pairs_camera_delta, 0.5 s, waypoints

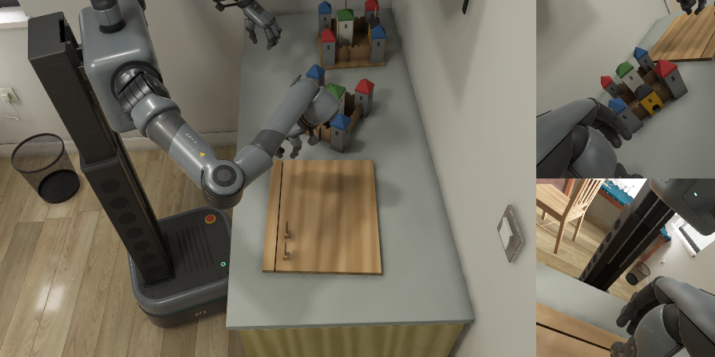R 54 -74 1462, 8 62 78, -95 -19 25, 19, tips 17 29 123, 25 64 125, 6 64 124, -13 40 66. L -19 -469 1740, 9 63 77, -85 -35 38, 45, tips 17 -16 123, 26 -78 124, 6 -78 124, -15 -78 121. Base. Camera 1232, -8 -63 -77

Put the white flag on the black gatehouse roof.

R: position x=-8 y=+165 z=-110 rotation rx=-1.6 ry=-6.1 rz=-7.3 grip=+2 thumb thumb_x=+0 thumb_y=-1 thumb_z=+0 index index_x=+0 index_y=+2 index_z=+0 middle middle_x=+0 middle_y=+1 middle_z=+0 ring ring_x=+0 ring_y=+0 ring_z=+0 | L: position x=+0 y=+0 z=+0 grip=+1 thumb thumb_x=+0 thumb_y=+0 thumb_z=+0 index index_x=+0 index_y=+0 index_z=+0 middle middle_x=+0 middle_y=+0 middle_z=+0 ring ring_x=+0 ring_y=-1 ring_z=+0 | base forward=+0 left=+0 turn_left=+0.0
